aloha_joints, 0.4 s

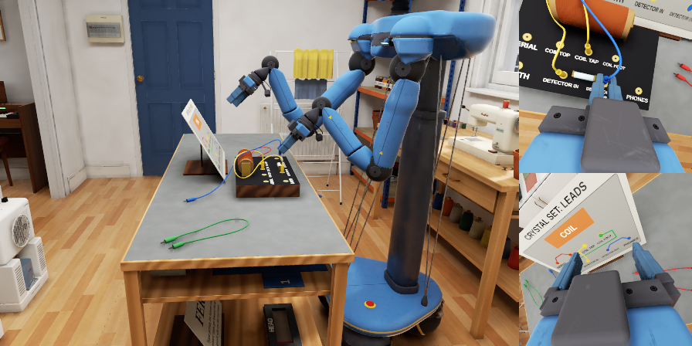R joints 0 34 120 0 -109 22, 645 -215 270, 71 0 -70, -27 -93 -27, 94. L joints -39 3 134 -26 -102 26, 463 31 115, 67 2 -74, 2 -100 0, 11. Torso joints 589. Base. Camera 701 1490 493, -10 -95 -31, -100 10 1
[-0.680, 0.057, 2.340, -0.460, -1.772, 0.462, 0.11, -0.002, 0.602, 2.098, -0.004, -1.903, 0.389, 1.00, 0.589, 0.000, 0.000, 0.000]

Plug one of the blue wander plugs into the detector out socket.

[-0.681, 0.026, 2.321, -0.455, -1.726, 0.482, 0.00, -0.002, 0.602, 2.097, -0.003, -1.903, 0.389, 1.00, 0.589, 0.000, 0.000, 0.000]
